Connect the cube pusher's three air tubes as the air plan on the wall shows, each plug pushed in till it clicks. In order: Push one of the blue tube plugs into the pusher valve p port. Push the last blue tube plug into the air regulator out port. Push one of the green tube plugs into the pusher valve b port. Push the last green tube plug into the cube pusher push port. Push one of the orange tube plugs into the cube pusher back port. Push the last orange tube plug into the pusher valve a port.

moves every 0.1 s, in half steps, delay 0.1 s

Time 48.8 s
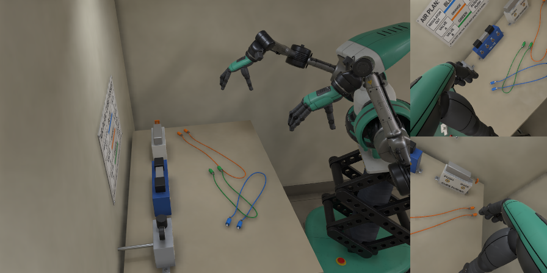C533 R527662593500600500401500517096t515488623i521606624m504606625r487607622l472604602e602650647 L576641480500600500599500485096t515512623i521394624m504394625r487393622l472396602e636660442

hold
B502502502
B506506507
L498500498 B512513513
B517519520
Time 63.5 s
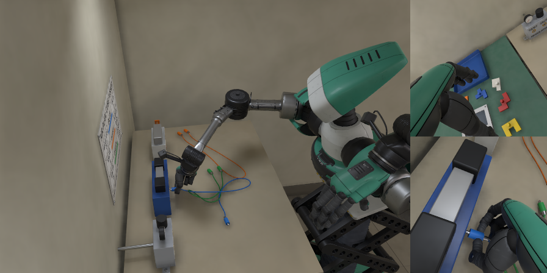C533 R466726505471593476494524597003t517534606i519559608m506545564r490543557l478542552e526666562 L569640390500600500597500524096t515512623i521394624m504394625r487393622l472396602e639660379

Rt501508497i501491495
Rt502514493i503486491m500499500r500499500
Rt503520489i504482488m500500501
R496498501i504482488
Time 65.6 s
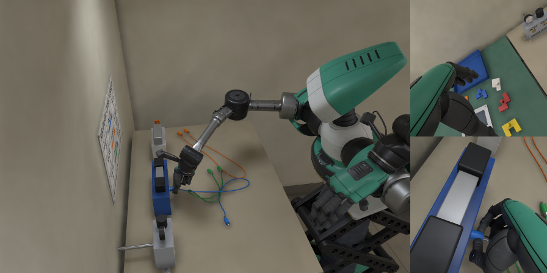C533 R464726505471593476495524597002t517535606i519558607m506545563r490543556l478542551e525666561 L568641390500600500597500524096t515512623i521394624m504394625r487393622l472396602e638660379

Rt502513493i501487493
Rt501514492i497485490
Rt502516490i497484488m500500501
R504500501t503512494i501489493m500501500r499501499
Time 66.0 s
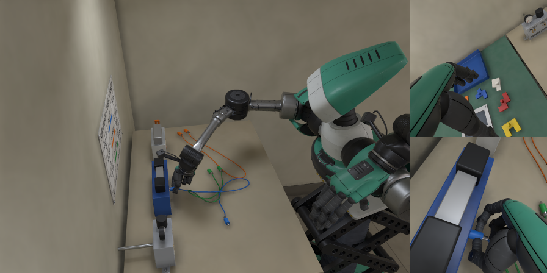C533 R464726505471593476495524597002t518534606i520557608m506545562r490543556l478542551e526666561 L568640390500600500597500524096t515512623i521394624m504394625r487393622l472396602e639660379

R509500502t503514493i502488493
Rt503516491i501486491
Rt502517490i500483489m500499500
Rt502519488i499482486r500499500
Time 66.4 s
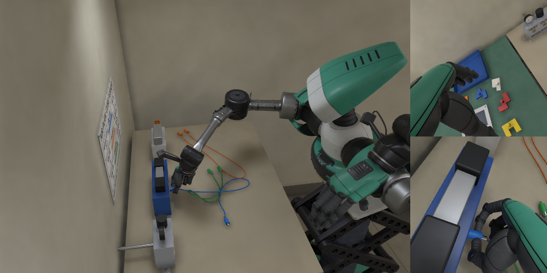C533 R465726505471593476495524597003t519534607i523557609m506546562r489544555l478542551e526666562 L568641390500600500597500524096t515512623i521394624m504394625r487393622l472396602e639660379

Rt503520487i502482487
Ri504483488
Rt503520488
hold
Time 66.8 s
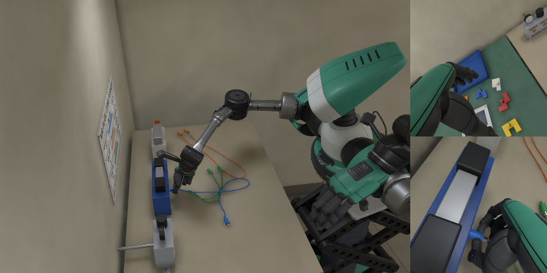C533 R464726505471593475494524597002t519534606i519557608m506545562r490543555l478542551e526666561 L568641390500600500597500524096t515512623i521394624m504394625r487393622l472396602e639660379

R500498502
R498500502t501511495i502491495
Rt501500500i500499500
Rt501499500i500501500
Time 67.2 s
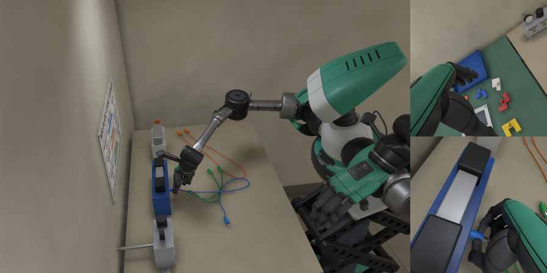C533 R464726505471593476494524597002t518534606i519557608m506545562r490543555l478542551e526666561 L569641390500600500597500524096t515512623i521394624m504394625r487393622l472396602e639660379

Rt501498500i500501500
Rt501497500i500501499
Rt501497500i500502499
Rt500496500i499506499m500499504r500499504l500499503
R500498500t498496500i499505500m500499506
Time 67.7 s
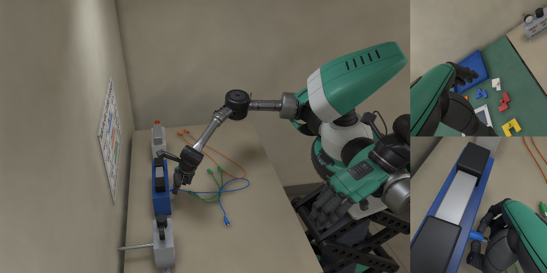C533 R464726505471593476495524597007t519530607i518559608m506545562r490543555l478542551e526666561 L568641390500600500597500524096t515512623i521394624m504394625r487393622l472396602e639660379

Rt498499499m500501507r500498507l501498506
Rt499502499m500500506r500499503l500499503
R506490501t500503500m500500506r500500502l500500503
R519476504t500502500r500500502l500500502
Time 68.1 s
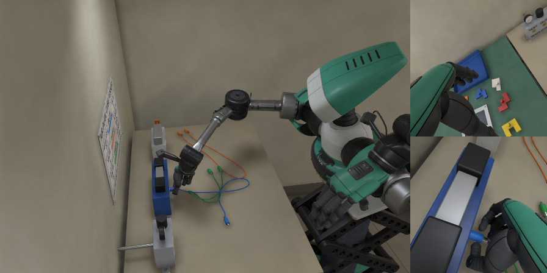C533 R464726505471593476495524597011t518528606i518564608m506545569r490541562l478540556e526666561 L568640390500600500597500524096t515512623i521394624m504394625r487393622l472396602e639660379

R529466504500496500500
R533464502502486500500m500500501r500500502
R534468497504476501500t500498500i500502500m500500501r500500502l501500501
R531472494505470503500l501500501
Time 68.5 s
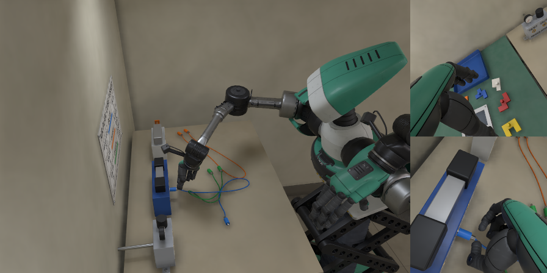C533 R469720506472593475490523597009t518530606i518564608m506544573r490541564l478540558e526663566 L569640390500600500597500524096t515512623i521394624m504394625r487393622l472396602e639660379

R533478489505466503500
R534482485503464504500r500499501l500499501
R533484483503462504500
R533486483505462503500e508482521
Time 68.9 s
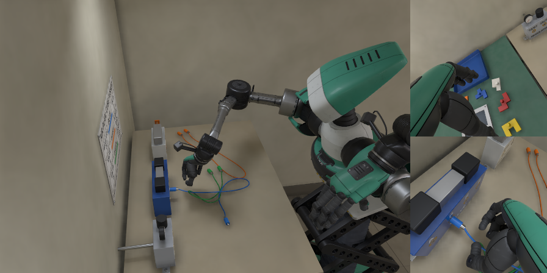C533 R477715503476593471467520592012t518528606i518566608m506544574r490541565l479540559e527659572 L568641390500600500597500524096t515512623i521394624m504394625r487393622l472396602e639660379

R537488480505464503500
R537490480503464504500l501500500
R535492479501464504500
R534494477501464504500
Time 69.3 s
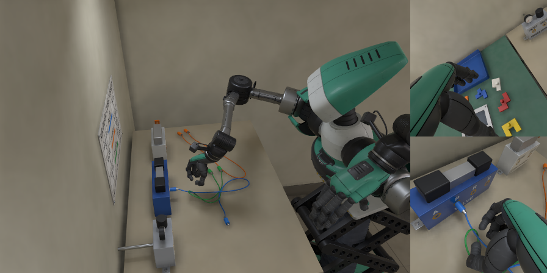C533 R484712499482593468442516580012t518528606i518566608m506544574r490540566l478539559e529656576 L569640390500600500597500524096t515512623i521394624m504394625r487393622l472396602e639660379

R534496477501464506500
R534496477501464506500
R534498477501464506500
R536500477501464506500
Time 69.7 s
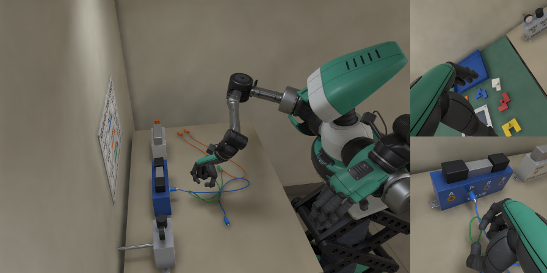C533 R492711494487593465422513562012t518528606i518566608m506544574r490540566l479539559e530656579 L568641390500600500597500524096t515512623i521394624m504394625r487393622l472396602e639660379

R534502475501464504500
R532506475499464504500
R532510475499462504500
R532512475499462504500
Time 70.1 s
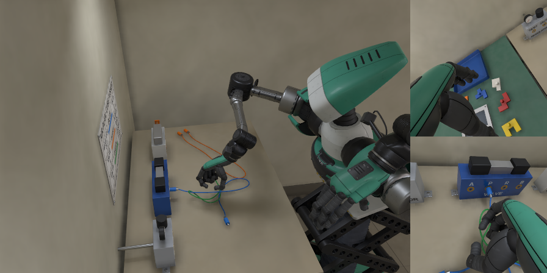C533 R499712489493592462408509539012t518528606i518566608m506544574r490540566l479539559e531656582 L569640390500600500597500524096t515512623i521394624m504394625r487393622l472396602e639660379

R530516476497464505500
R526522478497464507500e504506511
R524526479497464505500
R520528480497464505500
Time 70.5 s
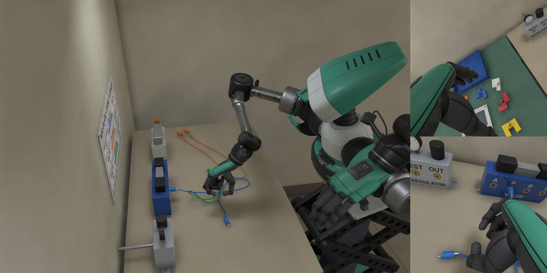C533 R506716484500592461401506512012t518528606i518566608m506544574r490540566l479539559e531658584 L569640390500600500597500524096t515512623i521394624m504394625r487393622l472396602e639660379

R519532482497464505500
R513532483495466505500
R507530486496470503500
R504528491496474503500
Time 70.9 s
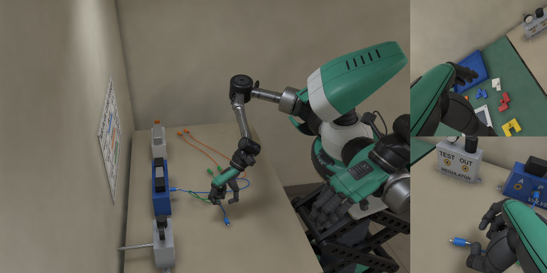C533 R510722480508591460401502486012t518528606i518566608m506544574r490540566l479539559e532662587 L568641390500600500597500524096t515512623i521394624m504394625r487393622l472396602e639660379

R505524493496482503500
R503524493
R503518495500498500500
R502508498
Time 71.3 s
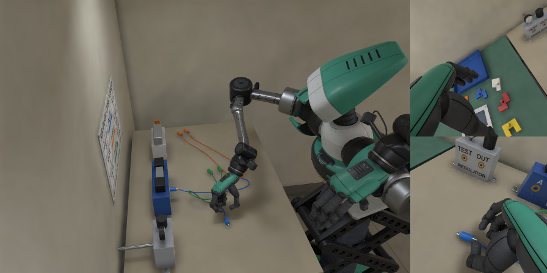C533 R511728478512591460404500473012t518528606i518566608m506544574r490540566l479539559e532665588 L569640390500600500597500524096t515512623i521394624m504394625r487393622l472396602e639660379

hold
hold
R497508496
R494516491498500500500
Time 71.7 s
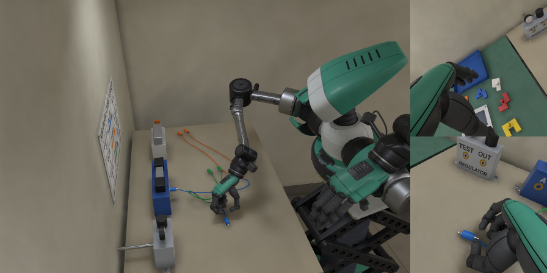C533 R512729478512591460404500472012t518528606i518566608m506544574r490540566l479539559e532666587 L569640390500600500597500524096t515512623i521394624m504394625r487393622l472396602e639660379

R495522487
R497520486
R500518488
R500514492
